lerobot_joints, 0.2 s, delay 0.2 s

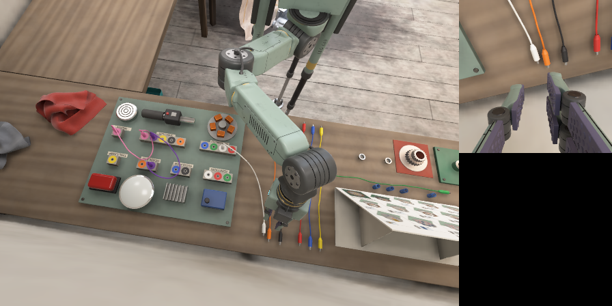R joints 43 106 -75 72 -88 97 -132, 866 -57 157, 25 -2 -97, 28 96 6, 23. Torso joints 566. Base. Camera 932 -192 772, -35 -1 -94, -12 99 4
{"j1.pos": 42.8, "j2.pos": 106.0, "j3.pos": -75.0, "j4.pos": 71.7, "j5.pos": -87.5, "j6.pos": 96.9, "j7.pos": -132.3, "grip.pos": 20, "t1.pos": 566.0, "forward.pos": 0.0, "left.pos": 0.0, "turn_left.pos": 0.0}

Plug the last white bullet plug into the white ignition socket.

{"j1.pos": 37.6, "j2.pos": 100.1, "j3.pos": -80.8, "j4.pos": 64.1, "j5.pos": -86.9, "j6.pos": 98.7, "j7.pos": -150.7, "grip.pos": 20, "t1.pos": 566.0, "forward.pos": 0.1, "left.pos": -0.1, "turn_left.pos": 0.0}
